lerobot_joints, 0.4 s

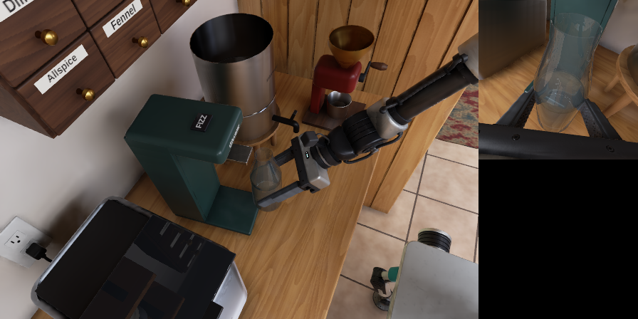R joints 44 52 36 106 101 15 -156, 666 -21 92, 67 41 -62, 52 -86 0, 75. Torso joints 287. Camera 467 317 759, 35 -47 -81, -88 -46 -12
{"j1.pos": 43.9, "j2.pos": 51.6, "j3.pos": 36.1, "j4.pos": 106.4, "j5.pos": 101.3, "j6.pos": 15.2, "j7.pos": -156.3, "grip.pos": 59, "t1.pos": 287.2}

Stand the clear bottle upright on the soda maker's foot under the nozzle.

{"j1.pos": 35.3, "j2.pos": 54.6, "j3.pos": 34.0, "j4.pos": 97.9, "j5.pos": 100.8, "j6.pos": 12.5, "j7.pos": -150.9, "grip.pos": 51, "t1.pos": 288.2}
